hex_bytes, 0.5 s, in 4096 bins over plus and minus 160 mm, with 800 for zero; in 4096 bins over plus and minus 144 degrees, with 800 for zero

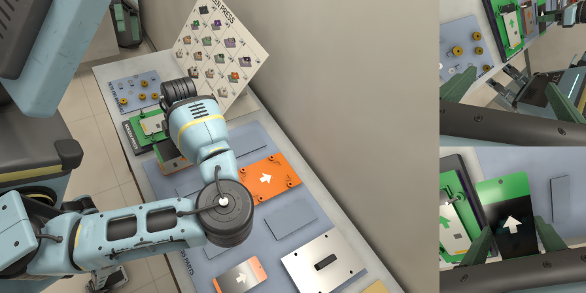R -45 691 455, 0 100 0, 47 0 -88, 67. L -226 563 777, 15 66 -73, -13 -72 -68, 110. Base. Camera 1631, 9 83 55, 99 -10 0

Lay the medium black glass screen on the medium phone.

81B28E7887FC7FE80866C800800800800800800000800800800
